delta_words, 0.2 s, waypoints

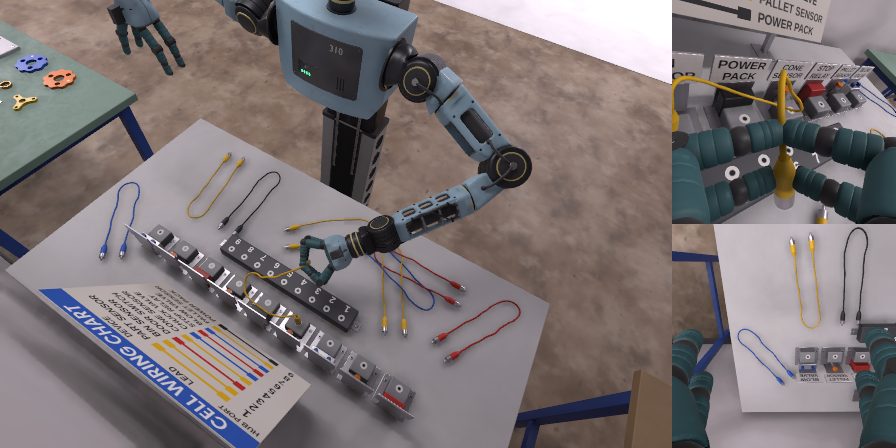R -388 509 772, 0 100 0, 85 0 -52, 112, tips 19 -66 131, 19 66 131, -19 66 131, -19 -66 131. L -40 790 382, -90 38 -23, -39 -45 80, 0, tips 19 5 107, 19 -6 107, -19 -12 107, -19 13 107. Base. Camera 930, 5 84 54, 100 -6 0

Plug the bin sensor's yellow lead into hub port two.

R right 0 L right 12 up 19 near 28 tipnear 11 ccw 13 tipleft 5t500492494i500513489m500515489r500486489 B500500500
